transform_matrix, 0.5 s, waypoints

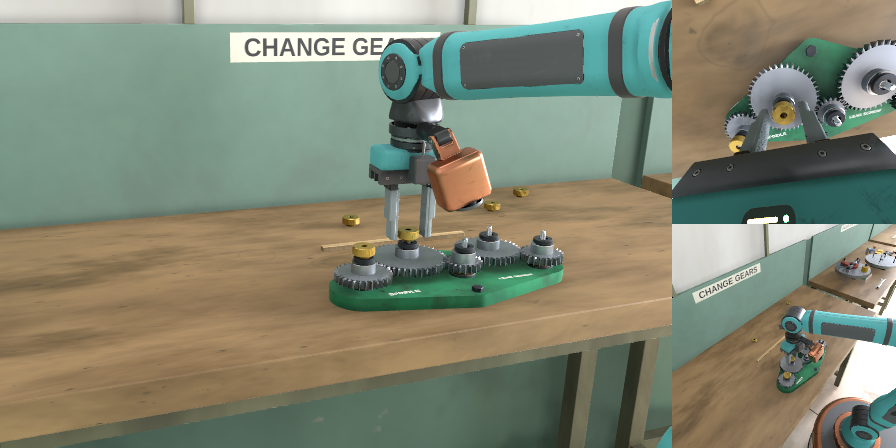R 478 50 80, 0 0 -100, -22 -98 0, 41. Base. Camera -344 660 408, 82 -49 -30, -51 -86 2
matrix: 0.975 -0.220 0.001 0.478 -0.220 -0.975 0.003 0.050 0.001 -0.003 -1.000 0.080; gripper: 0.041
base: 0.000 0.000 0.000

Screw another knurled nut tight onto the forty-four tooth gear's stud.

matrix: 0.993 -0.118 -0.001 0.478 -0.118 -0.993 0.001 0.050 -0.001 -0.001 -1.000 0.080
